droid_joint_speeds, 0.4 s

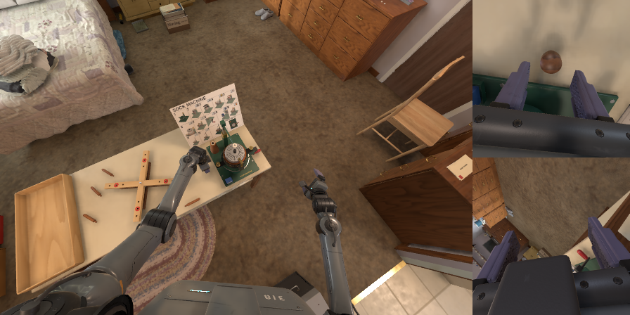R joints -23 11 7 104 -4 -35 120, 437 -369 204, 72 -12 -69, -62 34 -71, 94. L joints 19 3 -8 52 -16 -70 -37, 503 215 78, 0 0 -100, 85 52 0, 55. Torso joints 666. Base. Camera 216 4 1013, 36 2 -93, 7 -100 0

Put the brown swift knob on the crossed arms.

[0.00, 0.00, 0.00, 0.00, 0.00, 0.00, 0.00, 0.00, 0.31, -0.05, -0.11, -0.81, 0.15, 0.51, -0.10, 0.41, 0.000, 0.000, 0.000, 0.000]
